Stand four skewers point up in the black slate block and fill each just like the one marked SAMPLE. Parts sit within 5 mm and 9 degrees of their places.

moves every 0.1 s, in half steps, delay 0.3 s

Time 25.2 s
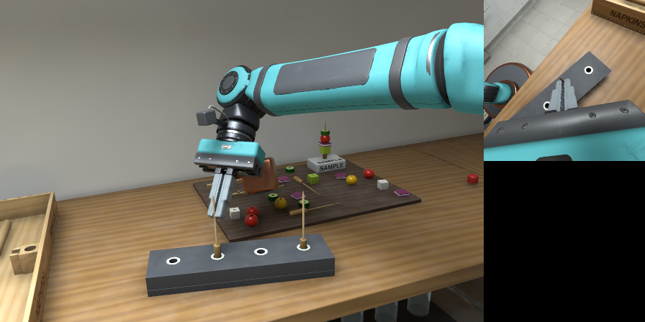C518 R486578407475576440408501539003

hold
R502498498500500502513
hold
hold
hold
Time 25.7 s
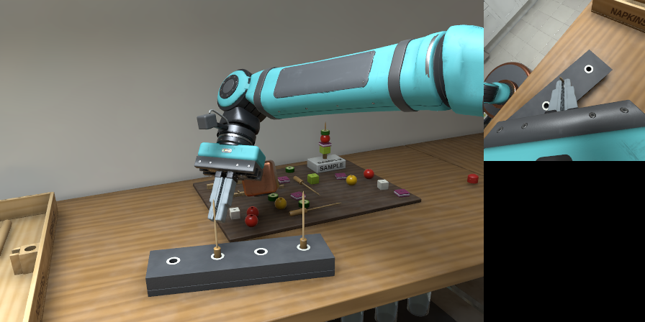C518 R486579407475576440408500539016

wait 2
R509484512
R519472531502502498500
R535466552505508493500
R553468567510518488500
R572478579513526483500
R585490584514530481500
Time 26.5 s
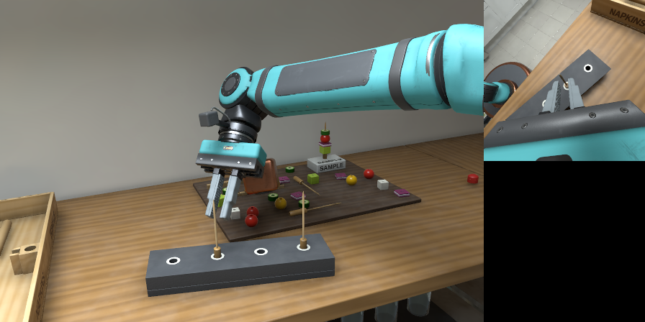C518 R488576411474577441409501541016

R594502587516534478500
R598512588516536478500
R600518587518536480500
R600524587519536482500
R600528585519538484500
